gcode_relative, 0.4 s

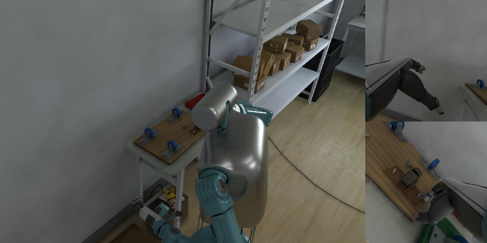R 225 -620 48, 0 0 -100, 96 -29 0, 26, tips 15 17 124, 16 72 125, 6 44 75. L 361 183 162, 33 -82 -47, -91 -13 -40, 96, tips 15 12 123, 21 -106 124, 4 -106 125. Base. Camera 12 957 1316, 19 -76 -63, -97 -24 0

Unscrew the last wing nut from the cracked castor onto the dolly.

T1 G91 G1 X9.2 Y21.1 Z0.7 A0.0 B0.0 C0.0 S28.5
T1 M100 (index) -0.5 1.9 0.9
